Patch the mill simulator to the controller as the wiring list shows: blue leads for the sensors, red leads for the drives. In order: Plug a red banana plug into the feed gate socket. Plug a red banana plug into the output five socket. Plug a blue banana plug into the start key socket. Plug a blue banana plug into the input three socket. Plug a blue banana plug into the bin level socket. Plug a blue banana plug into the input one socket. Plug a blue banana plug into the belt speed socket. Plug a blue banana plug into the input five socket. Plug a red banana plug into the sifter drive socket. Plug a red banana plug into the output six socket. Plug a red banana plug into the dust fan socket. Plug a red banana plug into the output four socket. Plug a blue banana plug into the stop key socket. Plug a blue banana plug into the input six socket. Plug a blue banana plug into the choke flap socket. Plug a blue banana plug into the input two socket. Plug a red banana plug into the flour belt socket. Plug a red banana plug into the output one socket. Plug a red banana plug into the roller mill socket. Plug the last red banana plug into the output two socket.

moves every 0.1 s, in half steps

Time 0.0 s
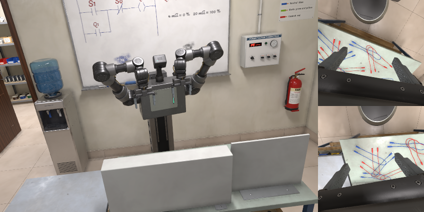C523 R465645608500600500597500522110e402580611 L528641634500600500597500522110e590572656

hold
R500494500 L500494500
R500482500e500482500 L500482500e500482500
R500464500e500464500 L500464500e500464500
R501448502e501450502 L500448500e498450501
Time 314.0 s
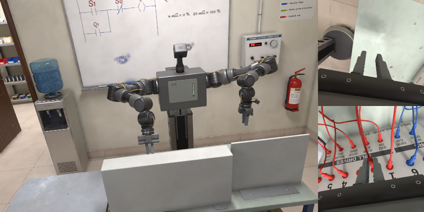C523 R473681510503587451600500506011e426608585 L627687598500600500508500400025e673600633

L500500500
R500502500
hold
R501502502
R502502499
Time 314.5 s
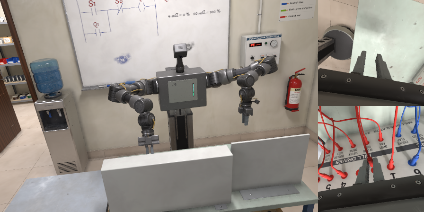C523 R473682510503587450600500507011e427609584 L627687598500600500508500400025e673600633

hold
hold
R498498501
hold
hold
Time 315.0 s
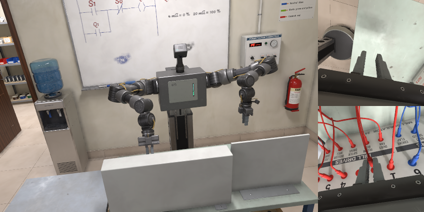C523 R473682509503587450600500507011e427609584 L627687598500600500508500400025e673600633

R500500497
R500498493
R499498488500502500500
R501498487
R502500489
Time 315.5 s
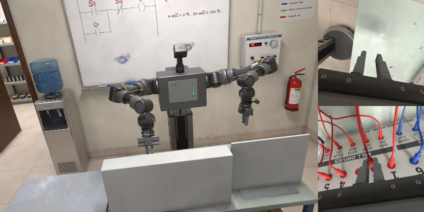C523 R473682507503587451600500506011e428609584 L627687598500600500508500400025e673600633

R502500489
R501500487
R501500487
R501500487
R502500489
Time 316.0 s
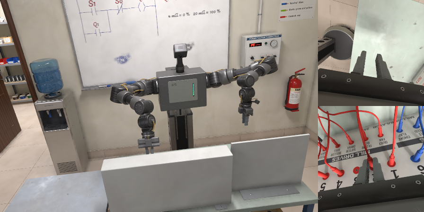C523 R473682504503587451600500506011e430610583 L627687598500600500508500400025e673600633

R501498487
R499498486
R500496483
R500496483
R500496483
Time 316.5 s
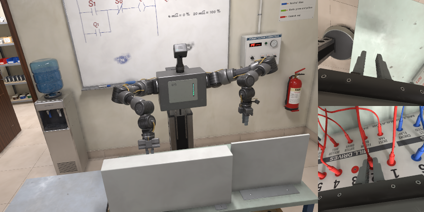C523 R473682502503588452600500506011e433610582 L627687598500600500508500400025e673600633

R499496481e509494499
R501496477
hold
R500498483
hold
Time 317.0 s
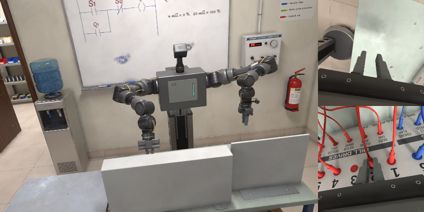C523 R473682501503588452600500506011e435609581 L627687598500600500508500400025e673600633

hold
hold
R499498496
R498498501
R498498504
R498496504
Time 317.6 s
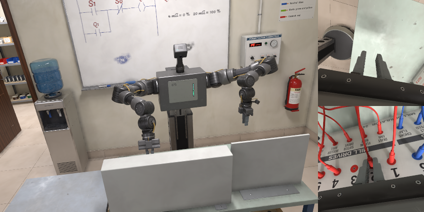C523 R473682501503587451600500506011e433609581 L627687598500600500508500400025e673600633

hold
R498496504
hold
R500498503
L498498501
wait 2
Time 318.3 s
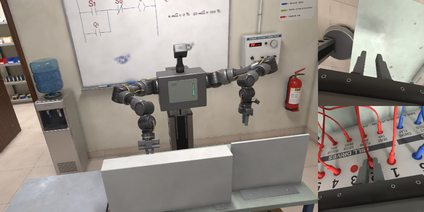C523 R473682501503587450600500506011e433610582 L627687598500600500508500400025e673600633

R500498503500500500513
hold
hold
hold
R497492510
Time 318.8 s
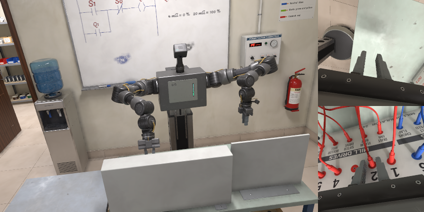C523 R473682501503587450600500506024e433609582 L627687598500600500508500400025e673600633

R498470531500498500500
R490454561503488500500 L501500502
R482458597511464502500
R469482624518440504500e403478561
R457512638523422508500e398492567 L497498500
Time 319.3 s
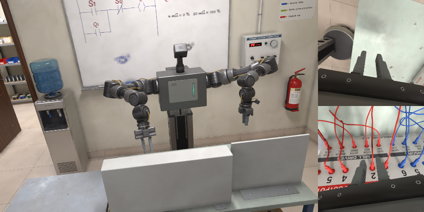C523 R469675522513590459594501533024e419604590 L627687598500600500508500400025e673600633

R450536643525414511500e410504563
R451548640526410516500e429512552
R452546641524408520500e449506542
R453538646522404526500e463494537
R454526647518408529500e472486533
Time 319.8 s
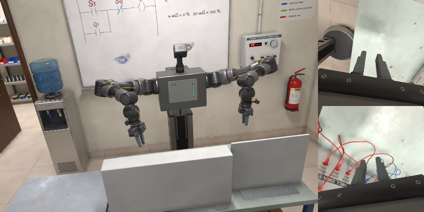C523 R457685556517598490545502589024e402605603 L627687598500600500508500400025e673600633

R454516645514414529500e476482532
R455510635510422527500
R459508614505438521500e479484533
R468506582503456515500e487478527
R483504545e498480514
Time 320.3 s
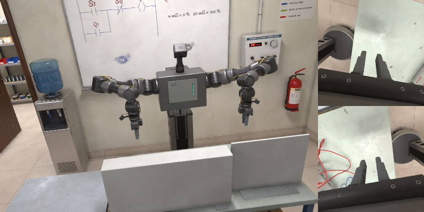C523 R448687583501600499494501600024e397601611 L627687598500600500508500400025e673600633

R495502516502492503500e504490502
R501500502
hold
hold
hold
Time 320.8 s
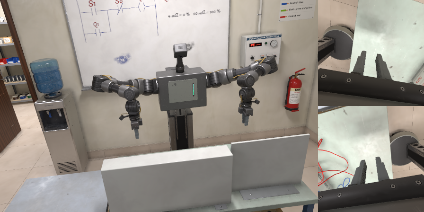C523 R448687584500600500492500600024e397599612 L627687598500600500508500400025e673600633

hold
hold
hold
hold
hold
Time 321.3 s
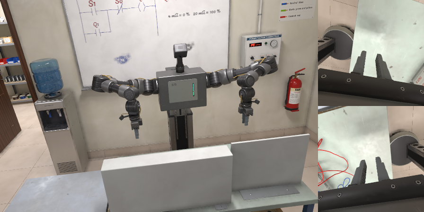C523 R448687584500600500492500600024e397599612 L627687598500600500508500400025e673600633

hold
hold
hold
hold
hold
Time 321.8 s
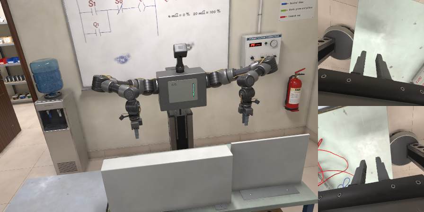C523 R448687584500600500492500600024e397599612 L627687598500600500508500400025e673600633

done
